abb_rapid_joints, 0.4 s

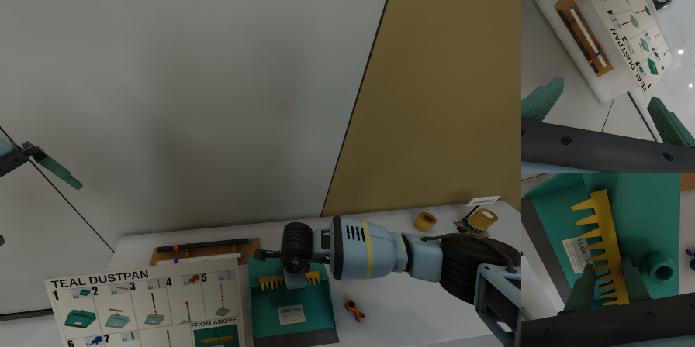R joints 68 26 -92 100 -122 79 -18, 366 -79 101, 1 1 -100, 99 11 1, 34. L joints 78 81 -39 127 105 -102 99, 326 358 478, 16 -16 -97, -76 61 -22, 110. Torso joints 506. Base. Head 0 41. Camera 113 0 739, 75 0 -66, 0 -100 0
T_ROB_R: MoveAbsJ [67.8,25.8,-92.2,100.3,-122.4,79.2,-18.0], vmax, fine, tool0;
T_ROB_R: g_MoveTo 34.0;
T_ROB_L: MoveAbsJ [78.3,81.0,-39.0,127.3,105.3,-102.0,99.4], vmax, fine, tool0;
T_ROB_L: g_MoveTo 110.0;
Set_torso [505.8];
Set_base [0.0,0.0,0.0];
Set_head [0.1,41.3];

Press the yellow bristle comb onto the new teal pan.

T_ROB_R: MoveAbsJ [67.5,26.8,-92.3,101.4,-122.4,79.1,-17.9], vmax, fine, tool0;
T_ROB_R: g_MoveTo 24.0;
T_ROB_L: MoveAbsJ [78.2,81.0,-39.1,127.3,105.2,-101.9,99.5], vmax, fine, tool0;
Set_base [-0.1,-0.1,0.0];
